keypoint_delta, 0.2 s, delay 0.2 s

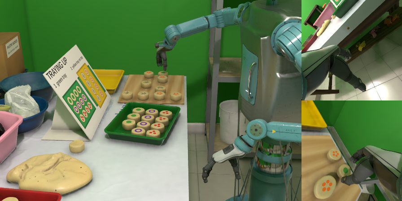R 55 592 1880, 0 100 0, -33 0 94, 63, tips 15 8 124, 22 86 125, 5 86 125. L 243 753 1079, 0 100 0, 100 0 4, 96, tips 15 12 123, 21 -106 124, 4 -106 125. Base. Camera 1449, 0 39 92, 100 1 0

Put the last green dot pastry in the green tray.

R502517505500502497500500507t500500500i500499500m500500500 B500500500
